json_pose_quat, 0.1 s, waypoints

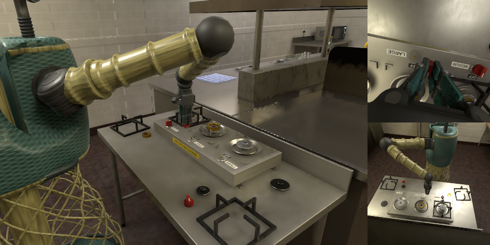R 622 -209 988, 1 0 -100, 23 97 0, 12. Base. Camera -173 -1105 1475, 61 70 -38, 75 -66 -3
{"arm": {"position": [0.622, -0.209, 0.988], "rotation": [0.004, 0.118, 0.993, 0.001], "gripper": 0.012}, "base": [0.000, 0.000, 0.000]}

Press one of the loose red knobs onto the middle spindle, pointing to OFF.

{"arm": {"position": [0.615, -0.251, 0.960], "rotation": [0.004, 0.077, 0.997, 0.001], "gripper": 0.000}}
